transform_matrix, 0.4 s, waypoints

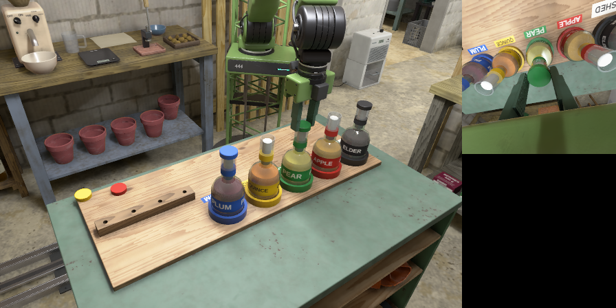R 953 192 190, 0 -1 -100, -66 75 -1, 40. Base. Camera 1735 123 638, -81 -11 -58, -15 99 2
matrix: -0.750 -0.662 0.003 0.953 -0.662 0.750 -0.007 0.192 0.002 -0.007 -1.000 0.190; gripper: 0.040
base: 0.000 0.000 0.000

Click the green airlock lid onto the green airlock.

matrix: -0.749 -0.662 0.003 0.953 -0.662 0.749 -0.007 0.192 0.003 -0.007 -1.000 0.189; gripper: 0.055
